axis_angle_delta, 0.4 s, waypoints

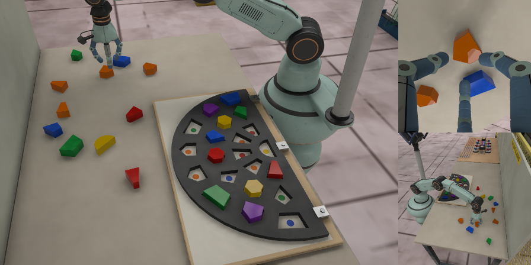R 626 -232 59, 0 0 -100, 7 -100 0, 47, tips 0 -33 147, 27 15 147, -27 16 147. Base. Camera 583 918 742, -19 -70 -69, -97 24 2

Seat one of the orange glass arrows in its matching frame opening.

position: 1.4 0.7 -1.2; rotation: 0.02 0.00 -1.00 22.1; gripper: 5.8; thumb: 0.0 -0.4 0.0; index: 0.6 0.3 0.0; middle: -0.5 0.3 0.0
base: 0.0 0.0 0.0
